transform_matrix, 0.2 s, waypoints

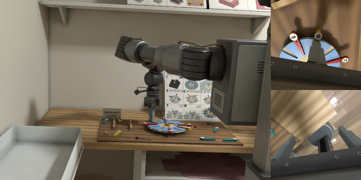R 402 -284 258, 0 0 -100, -50 -87 0, 110. L 557 336 52, 0 0 -100, 86 -51 0, 0. Camera -963 526 488, 98 -6 -19, -6 -100 5
right matrix: 0.866 -0.499 -0.002 0.402 -0.499 -0.866 0.002 -0.284 -0.003 0.000 -1.000 0.258; gripper: 0.110
left matrix: 0.509 0.861 0.002 0.557 0.861 -0.509 -0.002 0.336 -0.001 0.003 -1.000 0.052; gripper: 0.000

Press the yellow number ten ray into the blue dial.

right matrix: 0.867 -0.499 -0.003 0.403 -0.499 -0.867 0.001 -0.284 -0.003 0.000 -1.000 0.258
left matrix: 0.510 0.860 0.002 0.558 0.860 -0.510 -0.002 0.336 -0.001 0.003 -1.000 0.054; gripper: 0.023
